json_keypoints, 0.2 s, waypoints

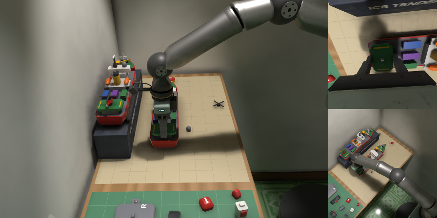R 717 93 72, 1 0 -100, 0 -100 0, 55. Camera 660 850 649, 6 -83 -55, -100 -3 -6
{"arm": {"points": [715.9, 92.4, 192.2, 716.7, 130.1, 72.2, 716.9, 55.1, 72.1]}}

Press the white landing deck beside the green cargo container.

{"arm": {"points": [716.2, 92.5, 173.2, 716.7, 126.2, 53.2, 716.9, 59.1, 53.1]}}
